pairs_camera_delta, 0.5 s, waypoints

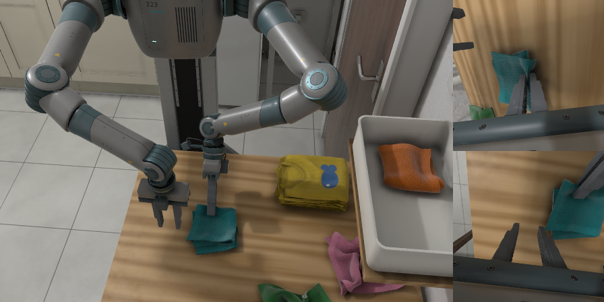R -161 203 1311, 1 67 74, 99 9 -10, 39. L -45 179 1404, -4 97 24, 7 -24 97, 8. Base. Camera 1184, -1 -68 -74

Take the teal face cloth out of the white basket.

R: position x=+6 y=+1 z=+1 rotation rx=-0.1 ry=-1.9 rz=-2.0 | L: position x=+0 y=-2 z=+2 rotation rx=-0.7 ry=+0.0 rz=+0.0 grip=-3 | base forward=+0 left=+0 turn_left=+0.0
